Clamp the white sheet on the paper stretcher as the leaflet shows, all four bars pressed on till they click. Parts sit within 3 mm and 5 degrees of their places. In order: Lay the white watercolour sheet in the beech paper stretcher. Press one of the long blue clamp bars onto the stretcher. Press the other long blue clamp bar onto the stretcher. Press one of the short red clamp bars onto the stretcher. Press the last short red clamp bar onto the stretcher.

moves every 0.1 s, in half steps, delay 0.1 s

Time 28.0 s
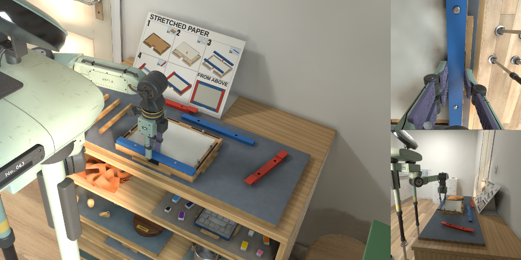C539 R484730503501600501454501411025e398677530

hold
hold
hold
R500498500
R500486500
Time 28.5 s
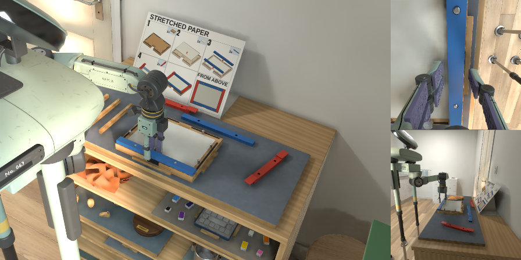C539 R484730503500600501454501411040e398676530

R504474502
R522466519
R543468539
R563480556e552488515
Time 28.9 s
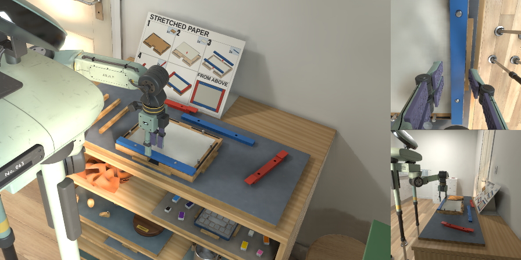C539 R486725505501600501454501411040e399674530

R572492564e562490516
R578500568500500500500e568496516
R576502568e566502514
R578502570e570498510
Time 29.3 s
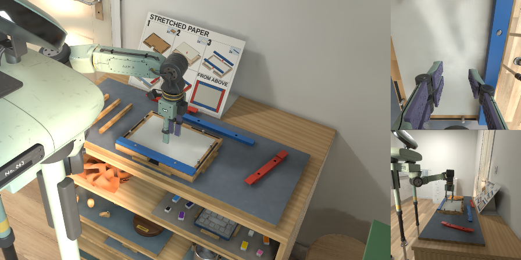C539 R500722518500600500454500411040e412672533

R576500570
R576500570
R578502570
R578502570e578496498
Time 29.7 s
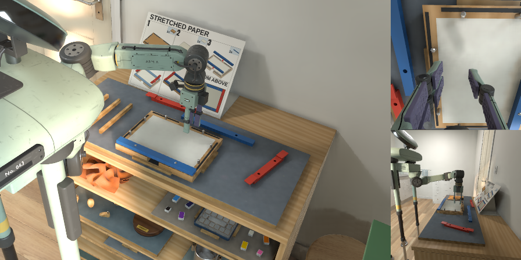C539 R516722532500600499454499411040e427673535

R578504568
R568516560
R557532551
R533540533
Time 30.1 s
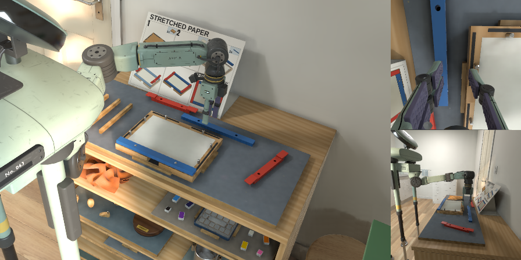C539 R531723546500600499454499411040e443674535

R514536514
R502522502
R500508500
hold
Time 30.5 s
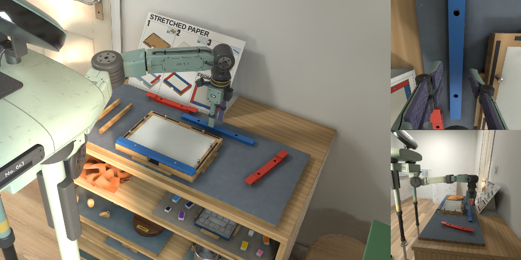C539 R536730550500600500454500411040e447678534

hold
R500512500e498496500
R500526500
R500532500
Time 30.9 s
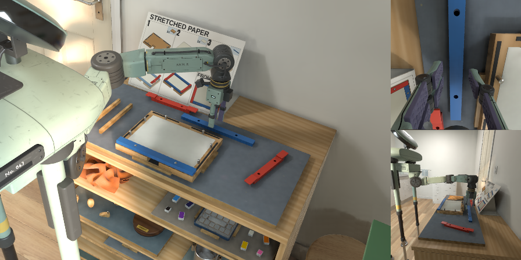C539 R536730550500600500454500411040e447678534

R502530500
R500518500
R500506498
hold
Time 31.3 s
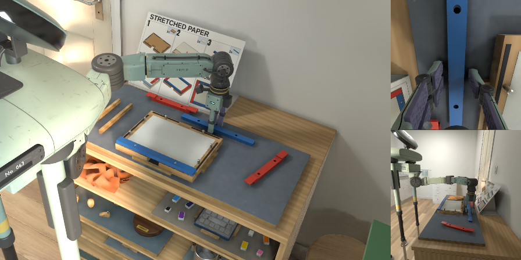C539 R536737550500600500454500411040e447680535

R500498500500500500460
hold
R500500500
hold
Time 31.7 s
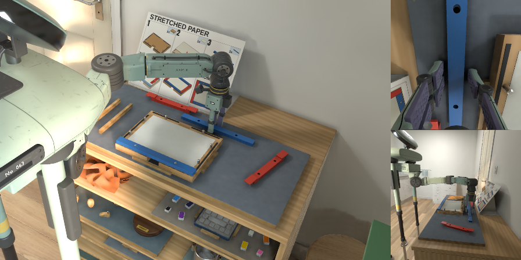C539 R536737550500600500454500411038e447680535

hold
hold
hold
hold
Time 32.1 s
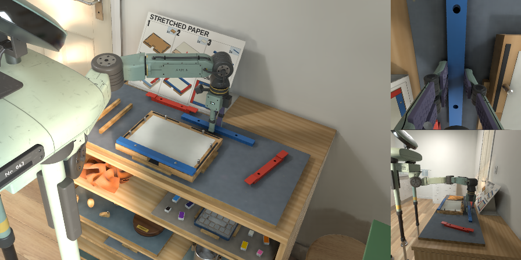C539 R536737550500600500454500411024e447680535

hold
hold
R500488500
R500472500
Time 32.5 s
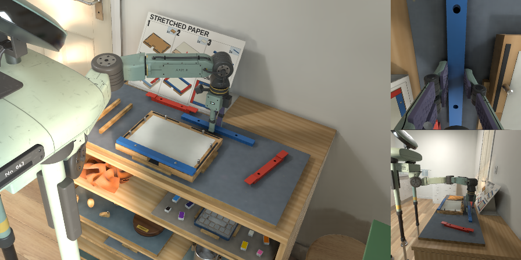C539 R536737550500600500454500411023e447680535

R498446500
R490430498
R460438495e464468503
R428462492e428474506
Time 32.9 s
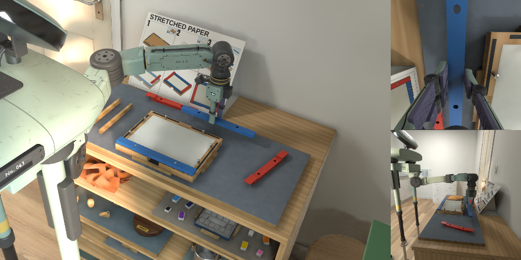C539 R535725550501600500454501411023e446676534

R406486490e408488508
R404498488e408500504
R408502488e410504500
R418504488e420508496
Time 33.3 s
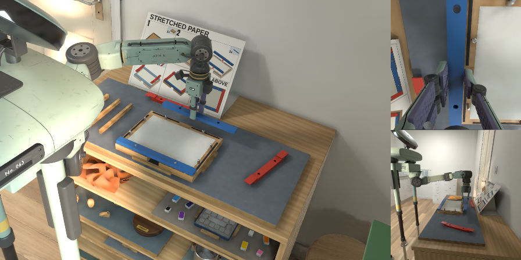C539 R516722547501600501454501411023e429673535

R444512493e448510497
R470520497e472508497
R490516500
R498506500
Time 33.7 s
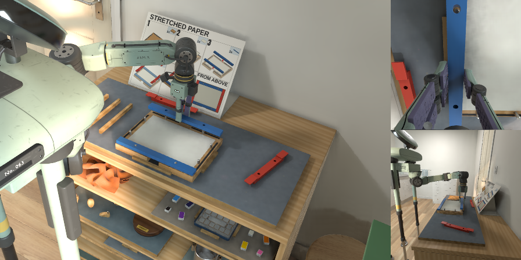C539 R506725546500600500454500411023e417675535

hold
hold
R502506500
R502512498
R502518498
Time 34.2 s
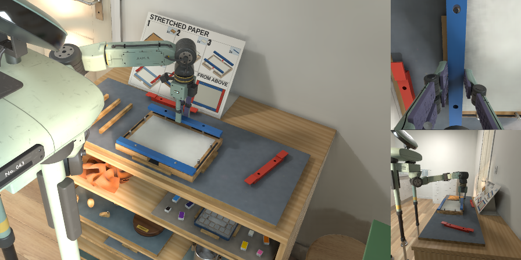C539 R506725546500600500454500411023e417675535

R502520500500502500500
R500518500
R500516500
R500510500
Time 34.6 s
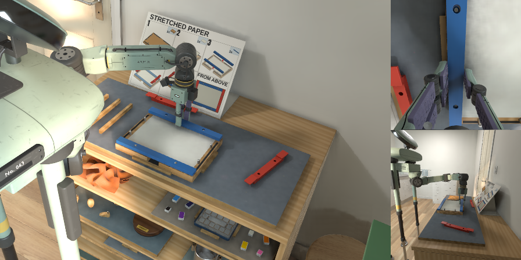C539 R506729546500600500453500412023e417677535

hold
hold
R500512500
R500518500
R500524500
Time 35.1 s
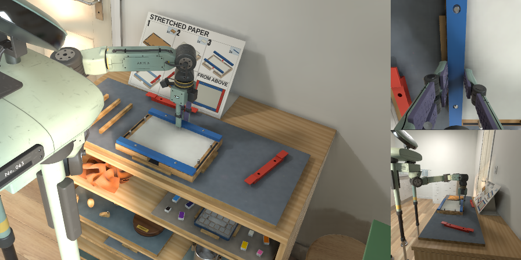C539 R506730546500600500453500412023e417678535

R500530500
hold
hold
R500518500
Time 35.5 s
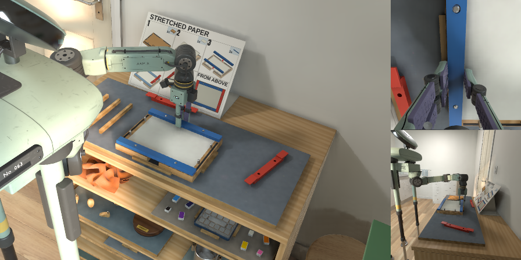C539 R506730546501600500453501412023e417678535

R500508500
R500502500
R500496500
hold
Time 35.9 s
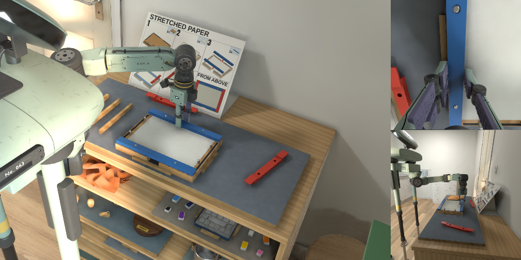C539 R506730546500600500453501412023e417678535

R500494500
hold
hold
R500496500500500500517
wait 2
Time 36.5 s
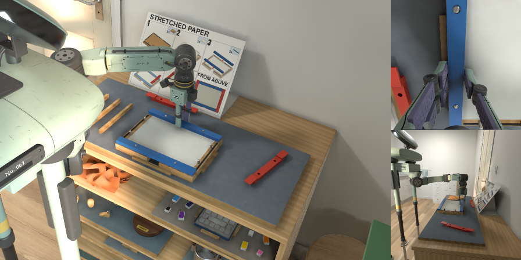C539 R506730546501600501453501412027e416678535

hold
hold
hold
R500492500e502488500
R500480500
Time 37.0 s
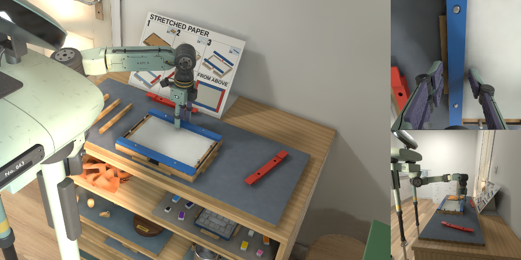C539 R506730546500600500453501412040e417678535

R498468514500498500500
R491464542
R486470570500498500500
R482486590500498500500
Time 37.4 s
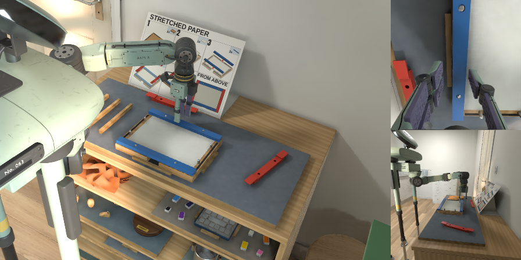C539 R505724549500600500454501411040e417675535

R481498598500496500500e510496500
R479502600e512496500
R480510594502498500500e516502502
R482524584502498500500
